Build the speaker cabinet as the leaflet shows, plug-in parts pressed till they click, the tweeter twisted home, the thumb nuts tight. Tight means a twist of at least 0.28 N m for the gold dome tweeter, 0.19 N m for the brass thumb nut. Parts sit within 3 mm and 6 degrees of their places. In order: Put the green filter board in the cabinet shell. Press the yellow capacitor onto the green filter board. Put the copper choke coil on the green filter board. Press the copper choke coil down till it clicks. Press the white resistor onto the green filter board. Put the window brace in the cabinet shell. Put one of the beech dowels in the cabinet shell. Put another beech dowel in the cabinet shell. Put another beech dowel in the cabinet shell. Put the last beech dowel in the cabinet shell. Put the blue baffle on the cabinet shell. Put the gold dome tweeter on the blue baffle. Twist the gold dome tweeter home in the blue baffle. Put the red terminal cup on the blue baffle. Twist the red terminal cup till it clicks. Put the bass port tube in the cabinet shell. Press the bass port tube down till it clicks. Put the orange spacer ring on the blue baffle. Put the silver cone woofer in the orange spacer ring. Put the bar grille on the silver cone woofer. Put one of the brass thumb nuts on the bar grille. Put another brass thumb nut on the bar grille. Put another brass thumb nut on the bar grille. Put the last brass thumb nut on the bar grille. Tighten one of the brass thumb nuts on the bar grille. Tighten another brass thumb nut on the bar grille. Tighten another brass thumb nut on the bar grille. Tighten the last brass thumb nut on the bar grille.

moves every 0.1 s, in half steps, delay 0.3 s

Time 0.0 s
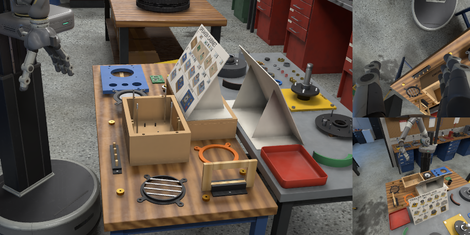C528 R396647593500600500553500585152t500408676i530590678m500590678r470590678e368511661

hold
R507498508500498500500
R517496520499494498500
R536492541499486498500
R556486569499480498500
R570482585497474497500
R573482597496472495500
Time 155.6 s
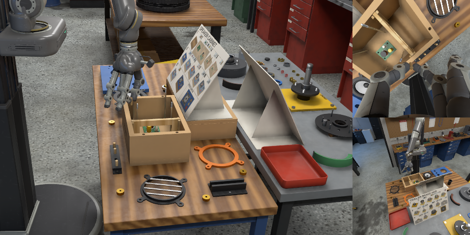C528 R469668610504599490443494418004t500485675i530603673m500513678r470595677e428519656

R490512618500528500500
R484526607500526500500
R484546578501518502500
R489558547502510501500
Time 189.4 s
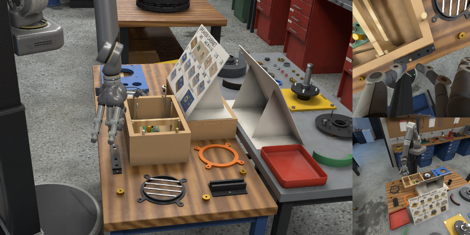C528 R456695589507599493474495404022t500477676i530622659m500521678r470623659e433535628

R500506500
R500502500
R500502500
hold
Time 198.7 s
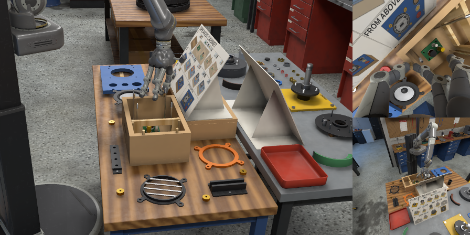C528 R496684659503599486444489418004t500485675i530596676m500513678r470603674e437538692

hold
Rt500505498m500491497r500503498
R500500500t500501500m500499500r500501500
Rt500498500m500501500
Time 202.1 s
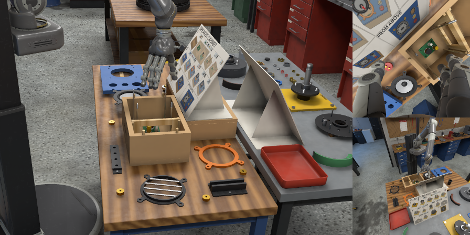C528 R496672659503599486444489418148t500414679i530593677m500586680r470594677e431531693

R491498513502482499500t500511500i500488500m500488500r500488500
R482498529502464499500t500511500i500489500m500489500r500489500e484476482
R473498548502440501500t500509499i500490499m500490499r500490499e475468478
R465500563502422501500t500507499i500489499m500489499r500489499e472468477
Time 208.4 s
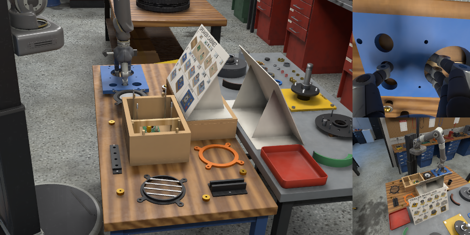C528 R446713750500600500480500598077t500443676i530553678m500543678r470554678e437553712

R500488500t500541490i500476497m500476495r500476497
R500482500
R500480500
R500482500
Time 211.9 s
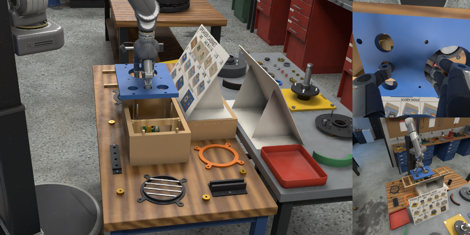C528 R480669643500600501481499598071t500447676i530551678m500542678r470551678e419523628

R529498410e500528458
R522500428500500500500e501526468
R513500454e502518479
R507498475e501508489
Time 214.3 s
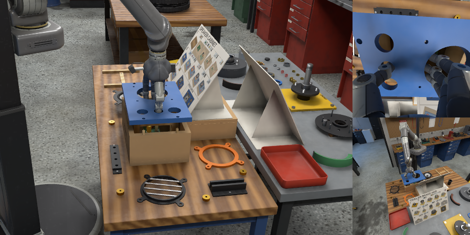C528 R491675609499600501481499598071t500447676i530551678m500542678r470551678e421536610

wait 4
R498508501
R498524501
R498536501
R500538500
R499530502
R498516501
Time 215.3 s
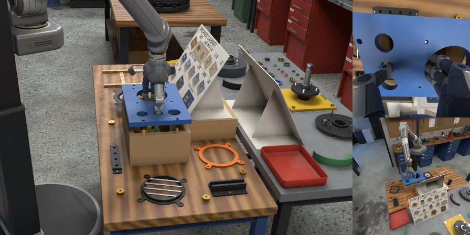C528 R491678609499600501481499598071t500447676i530551678m500542678r470551678e423537609

R498504501
hold
hold
R500500500500500500500t500531495i500482498m500482497r500482498
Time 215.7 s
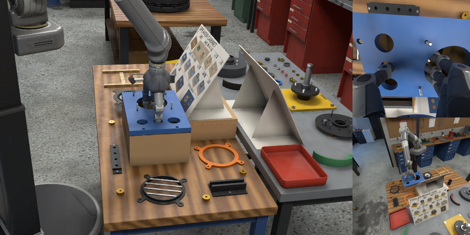C528 R491686609499600501481499598071t500447676i530551678m500542678r470551678e426542608

Rt500511499i500494499m500494499r500494499
Rt500499500i500501500m500501500r500501500
Rt500498500i500502500m500502500r500502500
Rt500497500i500503500m500503500r500503500
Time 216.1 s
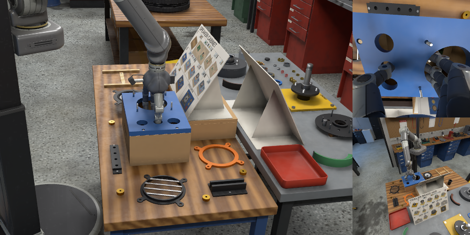C528 R491686609500600501481499598071t500447676i530551678m500542678r470551678e426542608

Rt500497500i500504500m500504500r500504500
Rt500492500i500509500m500516500r500509500
Rt500493500i500506500m500514500r500506500
Rt500497500i500503500r500502500
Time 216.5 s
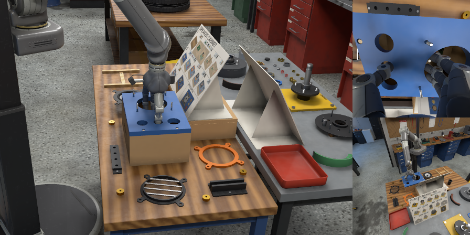C528 R491686609500600501481499598077t500444676i530554678m500544678r470554678e426542608

hold
R500496500i500499500
R500480500
R499464502
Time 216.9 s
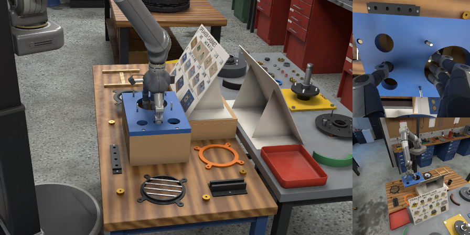C528 R491686609499600501481499598096t500438676i530560678m500558678r470560678e426542608

R498464501
R498474501
R500484500
R500490500
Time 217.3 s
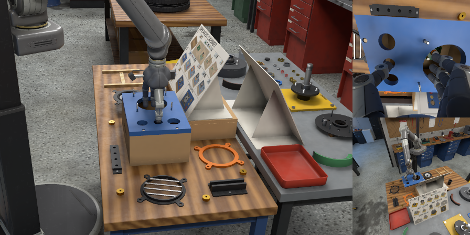C528 R491681609500600501481499598096t500439676i530559678m500559678r470560678e424539609

hold
hold
hold
hold
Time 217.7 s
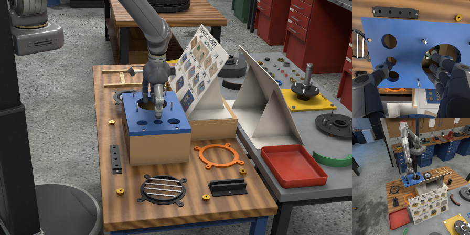C528 R491678609499600501481499598096t500439676i530559678m500559678r470560678e422537610

hold
Rt500498501i500503500m500502501r500503500
Rt500490503i500520499m500510502r500520500
Rt500480503i500538495m500520502r500538495
Rt500473500i500553484m500526500r500553484
Rt500481499i500545481m500522498r500544480
Rt500488498i500529484r500527484
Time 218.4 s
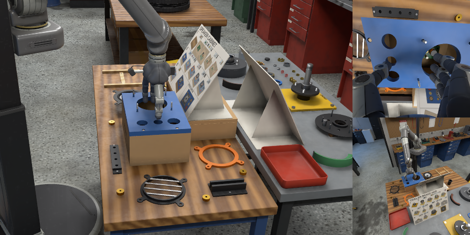C528 R491678609499600501481499598108t500433677i530570679m500565680r470570679e422537610

Rt500493498r500513490
Ri500505496
Rr500503498
R500494508500502500500t500508500m500492500r500502499
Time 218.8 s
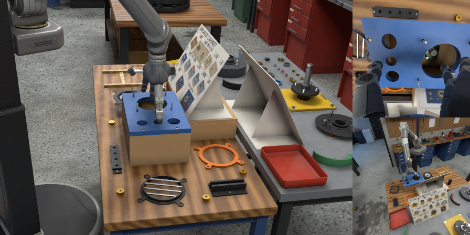C528 R491677609499600501481499598152t500411677i530622659m500590678r470620660e422537610

R502486520500508500500t500512500m500488500
R503474543500516500500
R505460572500526500500t500509499m500490499
R506448594500532500500t500507499m500490499
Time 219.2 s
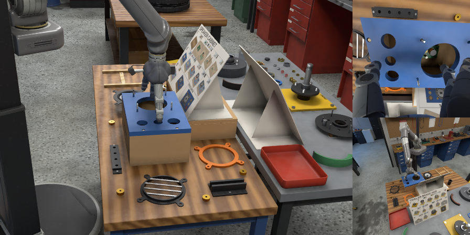C528 R491677609499600501481499598152t500409676i530624657m500589679r470625657e422537610

R505444607500536500500t500507500m500489500e493458561
R506444609502538499500t500507500m500488500
R506444609502538501500t500507500m500488500
R508442610502538501500t500507500m500488500
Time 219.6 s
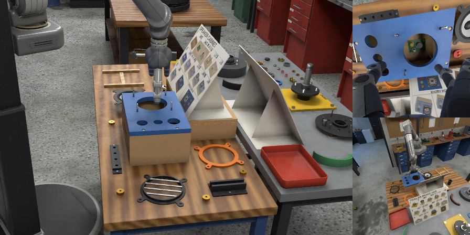C528 R492669624500600501500499600128t500422676i530625657m500573678r470625657e422529620

R506442611501538502500t500507499m500488500
R506442609500538500500t500508499m500488500
R506444609502538499500t500509499m500488496
R506444609502540501500t500509500m500488491
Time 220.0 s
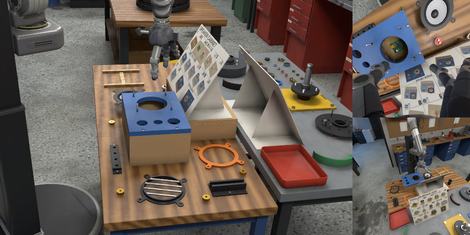C528 R494654651501600502533498594103t500431676i530625657m500558678r470625657e420521634

R508444608501538502500t500510500m500487484
R508444610500538500500t500510500m500495492
R508444610502538499500t500510500m500496493
R507450613502540499500t500511494m500499497
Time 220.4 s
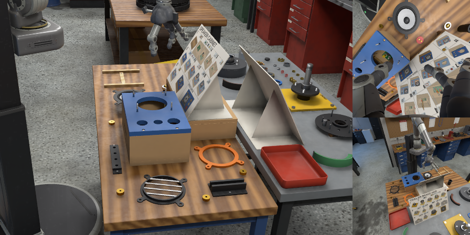C528 R495641676501600501560498580078t500440676i530625657m500542672r470625657e418515648

R508460615502542499500t500512488m500498496
R509474619500542500500t500512485e520514546
R508482623500542500500t500510494i500499500m500495498r500499501
R507496621502542499500t500513501i500497503m500482493r500496503
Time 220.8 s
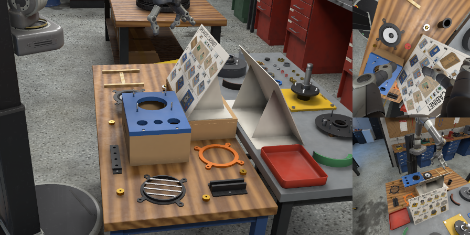C528 R497630701502600501582498558060t500452673i530625657m500535663r470625657e417514660

R506510617502540499500t500498503i500500499m500501500r500499500
R506542594502532499500t500498495r500501499
R505582559501520498500t500495495
R504610526501510498500i500505496
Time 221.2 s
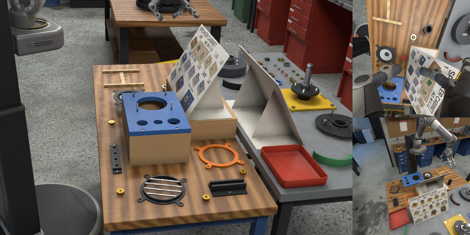C528 R498627728502600500596498528036t500466665i530624658m500526658r470622659e422518672

R502620506502504499500t500499498i500505496
R502624499e545548511
R501626496e545554511
R501626496e542558514
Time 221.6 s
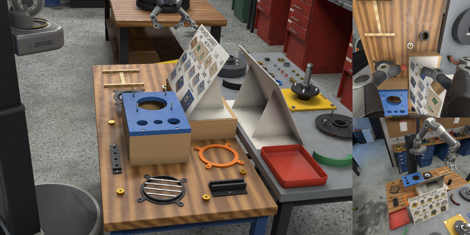C528 R499646740502600500599498514049t500463660i530621660m500535661r470625657e431527683

R499626496e541562519
R499622498e537566520
R499622496e536572521
R501612496e531568520
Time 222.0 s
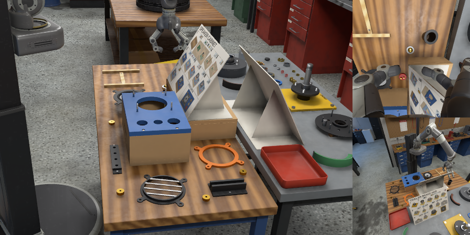C528 R499674740502600500599498514049t500463659i530625657m500535661r470625657e441540687

R501594498e526562517
R499568498e517546509
R499540496
R501518498
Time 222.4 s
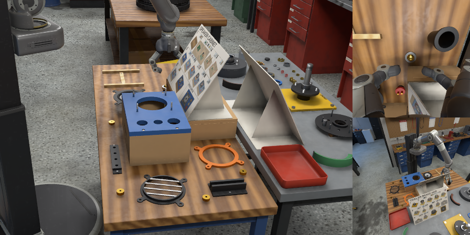C528 R499697740502600500599498514049t500463659i530625657m500535661r470625657e449556692

R499510498
R500506500
R500502500
hold
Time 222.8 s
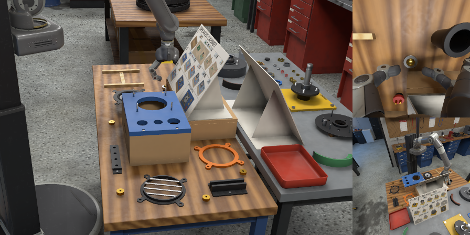C528 R499708739502600500599498515049t500463659i530625657m500535661r470625657e451563694

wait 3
R500510500
R502522501500502500500
R502532501
R500536500
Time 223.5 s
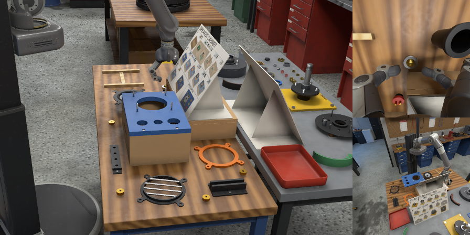C528 R499708739502600501599498515049t500463659i530625657m500535661r470625657e451564694

R498526499
R500514500
R500506500
R500504500
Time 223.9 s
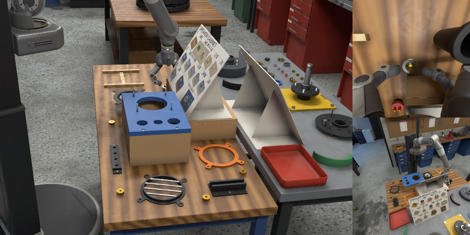C528 R499714740502600500599498514049t500463659i530625657m500535661r470625657e453569696

hold
hold
hold
hold
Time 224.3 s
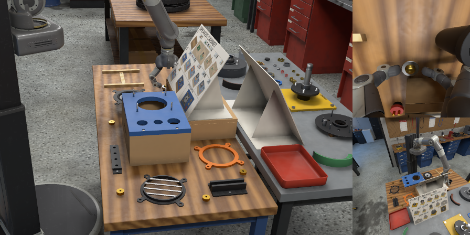C528 R499717740502600501599498514049t500463659i530625657m500535661r470625657e453570696

hold
Rt500505499m500495499
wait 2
Rt500503499m500495500
Rt500507499m500495500
Rt500506500m500495500
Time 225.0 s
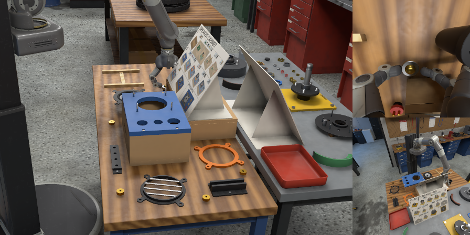C528 R499717740502600501599498514042t500466658i530625657m500531660r470625657e453570696

Rt500501500m500499500
Rt500502499i500499501m500494498r500498502
R500496500i500497503m500494497r500496504
R500490500i500496503
R500486500t500504498i500496503m500493498
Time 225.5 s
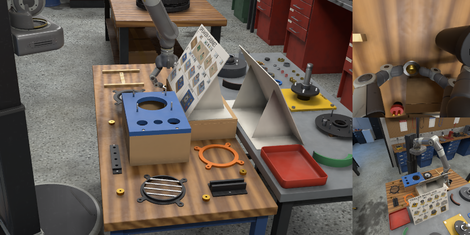C528 R499717740502600501599497514035t500470659i530625657m500528661r470625657e453570696

R500486500i500497503m500493498r500497502
R500490500t500505498i500493505r500497502
R500494500t500506498i500493505m500491497r500496503
R500496500t500506497m500490496r500494505
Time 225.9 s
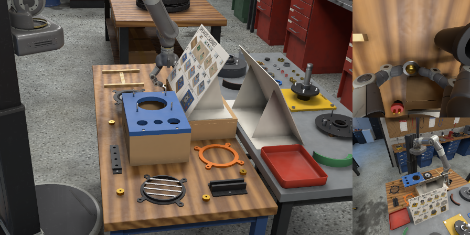C528 R499715740502600501599497514035t500469659i530620661m500527660r470621660e453569696

Rt500507497i500495503m500489496r500493505
R500498500i500495503m500489495
Rt500508496i500495503m500488495r500498501
Rt500509496i500496503m500487494r500496502
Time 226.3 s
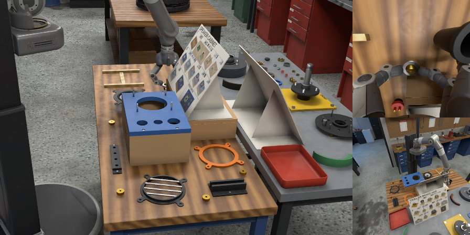C528 R499713740502600501599498514035t500469659i530614665m500527660r470617664e452568695

Ri500496503m500486494r500495503
Rt500510496m500485494r500494504
Rt500510495i500496502m500485493r500495503
hold
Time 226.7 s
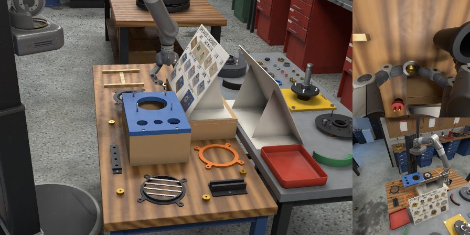C528 R499713740502600501599498514035t500469659i530609668m500527660r470611667e452568695

R500492500t500511495i500496502m500483493r500496502
R500476500
R500448500t500512494i500496502m500482491r500496502
R498418501
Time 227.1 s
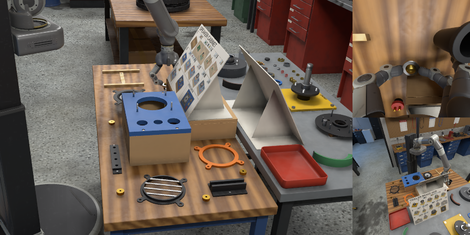C528 R499713740502600501599498514035t500469659i530604671m500527660r470604672e452568695

R500394500t500513494i500496502m500480491r500496502
R499384498i500496502m500479490r500496502e471424473
R499378498e468426470
R500376500t500514493i500497502r500497502e463430476
